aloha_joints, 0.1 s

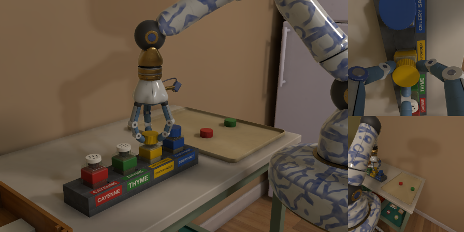R joints -15 34 31 93 -21 58 -92, 454 298 114, 2 0 -100, -82 58 -2, 37, tips 0 -27 146, 23 13 146, -23 14 146. Torso joints 522. Base. Camera -204 930 444, 64 -71 -29, -74 -67 0
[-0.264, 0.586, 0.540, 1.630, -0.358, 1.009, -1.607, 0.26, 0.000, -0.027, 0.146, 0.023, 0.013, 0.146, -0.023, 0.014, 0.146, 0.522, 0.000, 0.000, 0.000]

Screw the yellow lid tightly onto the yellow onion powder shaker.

[-0.340, 0.567, 0.434, 1.633, -0.286, 0.992, -1.186, 0.16, 0.000, -0.018, 0.143, 0.013, 0.008, 0.142, -0.013, 0.008, 0.142, 0.521, 0.000, 0.000, 0.000]
